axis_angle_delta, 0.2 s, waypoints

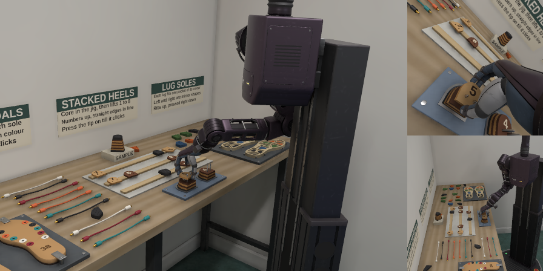R 253 -225 63, 1 0 -100, 73 -68 0, 44, tips 13 9 104, 20 65 105, 5 66 105, -9 36 47, -18 35 43. Base. Camera 363 1028 601, -12 -95 -30, -99 11 5

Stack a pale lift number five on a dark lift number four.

position: 0.0 0.0 -0.5; gripper: 2.9; thumb: 0.1 1.4 -0.1; index: -0.1 -0.6 -0.1; middle: 0.0 -0.6 -0.2; ring: 0.0 0.0 0.0; little: 0.0 0.0 0.0
base: 0.0 0.0 0.0
